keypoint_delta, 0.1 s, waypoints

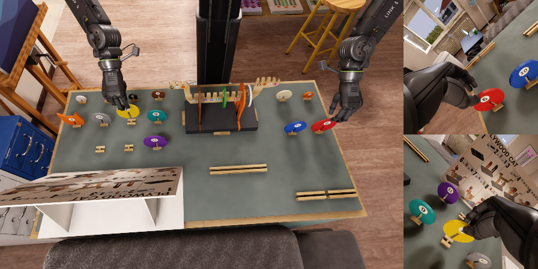R -241 586 412, 1 99 -10, 13 -10 -99, 1, tips 13 33 104, 20 47 106, 5 47 105, -8 33 51, -17 32 46. L 436 592 380, 1 99 -12, -5 12 99, 15, tips 13 -25 105, 20 -53 105, 6 -53 105, -8 -33 55, -18 -33 50. Base. Camera 710, 1 89 46, 100 -1 0

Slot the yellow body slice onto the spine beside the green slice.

R542413502504500496513500508t501513495i498493497m500495498r500500498l500500499 L500500500500501504501500495t500500500r500500499l501500499 B500500500
